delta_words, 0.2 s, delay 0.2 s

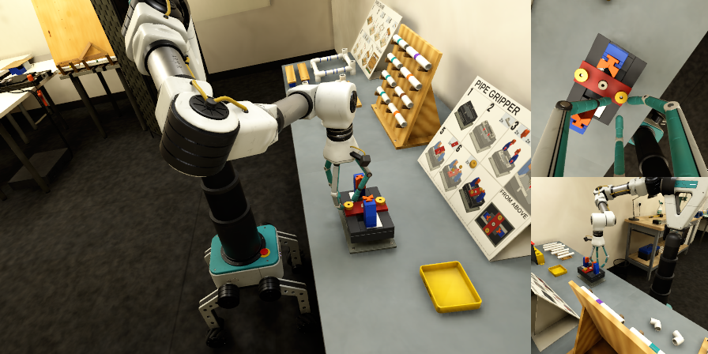R 90 641 703, 0 100 0, -100 0 -2, 36, tips 0 -24 199, 21 12 199, -22 12 199. Base. Camera 740, -12 59 80, 98 19 0

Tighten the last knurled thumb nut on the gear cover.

R left 8 near 40 tipaway 0 close 1t500500500i499499500m500500500 B500500501
